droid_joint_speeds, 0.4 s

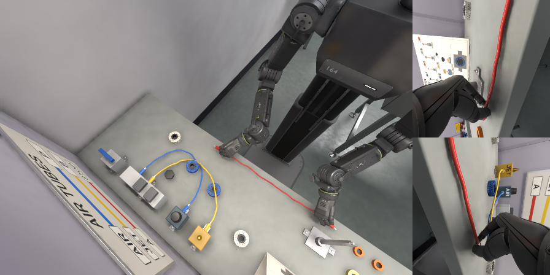R joints -10 13 -22 100 -44 -63 18, 415 -255 17, 7 -67 -74, 99 10 0, 1, tips 13 28 104, 14 46 105, 5 37 60, -8 34 54, -18 33 48. L joints -10 14 -25 100 -45 -65 20, 411 248 17, 7 68 -73, -99 10 0, 1, tips 13 -27 105, 14 -44 106, 5 -37 61, -8 -34 54, -18 -33 49. Torso joints 930. Base. Camera 738 -88 851, -35 -29 -89, -61 79 -1

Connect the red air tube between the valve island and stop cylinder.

[-0.01, 0.00, 0.03, 0.50, 0.14, -0.35, -0.37, 1.00, -0.002, -0.007, 0.003, -0.001, 0.003, 0.001, 0.000, 0.000, -0.006, 0.000, 0.001, -0.006, 0.000, 0.000, -0.003, -0.02, -0.04, 0.06, 0.50, 0.12, -0.32, -0.41, 1.00, 0.000, -0.004, 0.000, 0.000, 0.003, 0.001, 0.000, 0.000, -0.003, 0.000, -0.002, -0.003, -0.001, 0.000, -0.006, 0.000, 0.000, 0.000, 0.000]
